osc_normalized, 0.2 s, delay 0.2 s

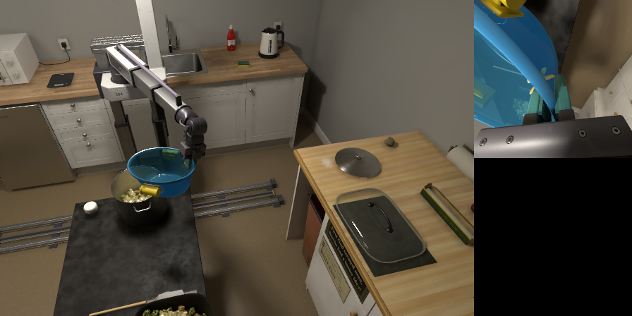R 772 267 1207, 10 -25 -96, -32 91 -27, 9. Base. Camera 1758 237 2107, -73 17 -67, 23 97 0

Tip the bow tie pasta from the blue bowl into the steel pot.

[0.219, -0.144, 0.005, 0.000, 0.008, 0.197, 1.00, 0.000, 0.000, 0.000]
